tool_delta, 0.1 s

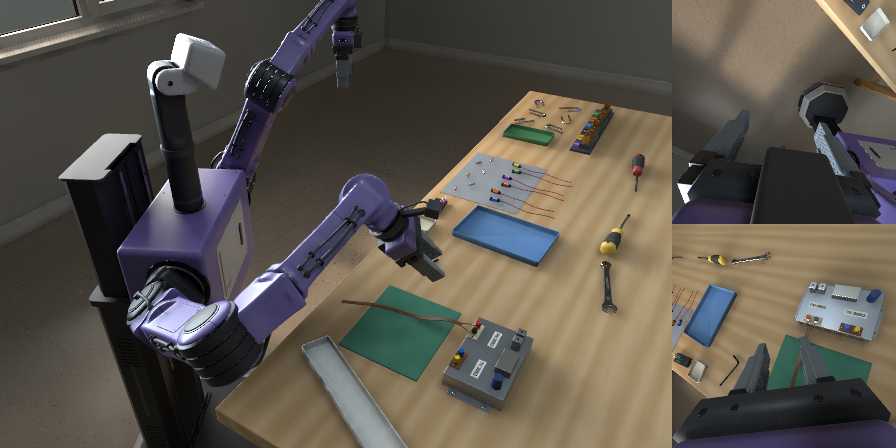R 173 636 805, 65 75 12, -4 19 -98, 43. L 15 487 1420, 0 100 0, -10 0 -99, 94. Base. Camera 796, -1 56 83, 100 2 0

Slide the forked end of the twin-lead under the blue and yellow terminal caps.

R500506514482496513496 B500500500
